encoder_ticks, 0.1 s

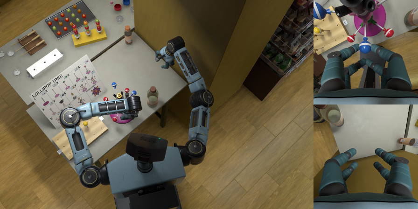R joints 79 29 -51 56 70 -97 -3, 638 -238 272, 17 22 -96, 90 36 25, 40, tips 18 -28 131, 19 28 131, -19 27 131, -19 -28 131. L joints 101 15 -100 108 -90 90 3, 394 18 203, 15 17 -97, 4 -98 -17, 19, tips 18 17 129, 19 -19 131, -19 -5 125, -19 5 125. Torso joints 638. Base. Camera -233 55 1897, 36 -11 -93, -24 -97 3
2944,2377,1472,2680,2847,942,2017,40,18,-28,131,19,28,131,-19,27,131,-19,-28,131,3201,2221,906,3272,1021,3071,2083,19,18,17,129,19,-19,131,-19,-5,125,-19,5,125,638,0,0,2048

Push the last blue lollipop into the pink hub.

2948,2371,1470,2668,2845,943,2012,40,18,-29,131,19,28,131,-19,27,131,-19,-27,131,3199,2222,906,3269,1023,3071,2079,5,19,9,126,19,-5,125,-19,2,121,-19,-4,121,637,0,0,2048
